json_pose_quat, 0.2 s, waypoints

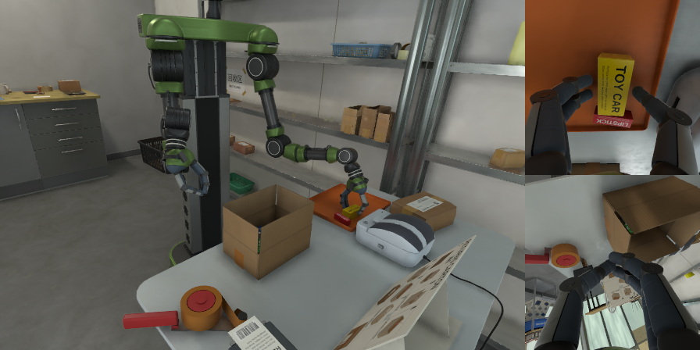R 509 -272 258, 45 38 -81, -20 92 33, 0, tips 0 -4 144, 12 4 146, -12 6 146. L 573 400 42, 0 0 -100, 100 6 0, 55, tips 0 37 145, 12 -36 146, -12 -36 146. Base. Camera 1298 -577 666, -76 52 -39, 55 84 4
{"right": {"position": [0.509, -0.272, 0.258], "rotation": [0.249, -0.057, 0.949, 0.186], "gripper": 0.000, "thumb": [0.000, -0.004, 0.144], "index": [0.012, 0.004, 0.146], "middle": [-0.012, 0.006, 0.146]}, "left": {"position": [0.573, 0.400, 0.042], "rotation": [0.001, 0.684, 0.730, -0.001], "gripper": 0.055, "thumb": [0.000, 0.037, 0.145], "index": [0.012, -0.036, 0.146], "middle": [-0.012, -0.036, 0.146]}, "base": [0.000, 0.000, 0.000]}

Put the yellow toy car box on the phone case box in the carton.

{"right": {"thumb": [0.000, -0.003, 0.144], "index": [0.012, 0.002, 0.145]}, "left": {"position": [0.573, 0.400, 0.038], "rotation": [0.001, 0.684, 0.730, 0.000], "index": [0.012, -0.035, 0.146], "middle": [-0.012, -0.035, 0.146]}}
